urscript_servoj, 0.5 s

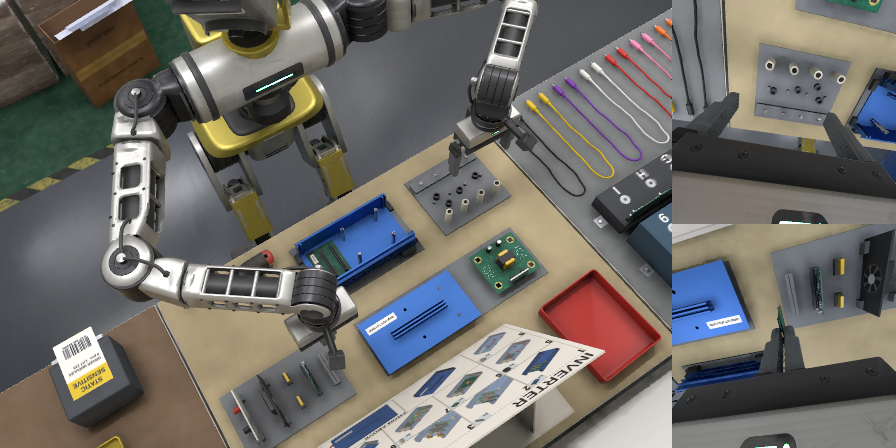R joints 87 29 -84 83 -94 94 -129, 506 -127 98, 0 0 -100, 5 -100 0, 4. L joints 96 76 -90 124 -86 94 -132, 345 305 121, 0 0 -100, 0 -100 0, 110. Torso joints 347. Base. Camera 835 -209 1155, -43 17 -89, 48 87 -7
servoj([1.5118, 0.5014, -1.4611, 1.4485, -1.6360, 1.6431, -2.2480]) # right
rq_move(245) # right
servoj([1.6719, 1.3313, -1.5722, 2.1724, -1.4959, 1.6368, -2.2973]) # left
rq_move(0) # left
set_torso([0.347])
set_base([0.000, 0.000, 0.0000])

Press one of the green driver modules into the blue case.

servoj([1.4960, 0.4661, -1.4556, 1.8003, -1.6166, 1.6647, -1.8617]) # right
rq_move(255) # right
set_base([0.000, 0.000, -0.0002])
